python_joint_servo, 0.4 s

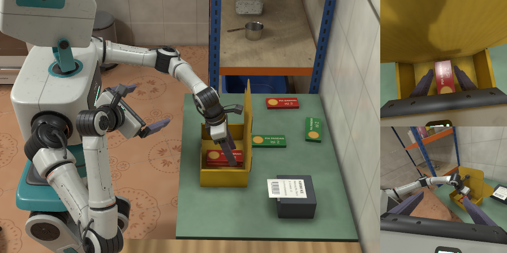R joints 53 48 9 140 -72 90 45, 321 -128 1210, 42 80 -43, 70 -59 -41, 128. L joints 75 11 -77 79 -124 88 64, 577 18 878, 34 0 -94, -2 -100 0, 68. Torso joints 341. Base. Camera 466 -1223 2083, -2 76 -66, 100 1 -1
right.servo_j([0.920, 0.841, 0.159, 2.447, -1.250, 1.575, 0.790])
right.gripper.move(0.128)
left.servo_j([1.312, 0.196, -1.342, 1.386, -2.167, 1.542, 1.109])
left.gripper.move(0.068)
torso.move(0.341)
base.move(0.000, 0.000, 0.000)

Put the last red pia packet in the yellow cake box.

left.servo_j([1.340, 0.223, -1.325, 1.443, -2.156, 1.583, 1.137])
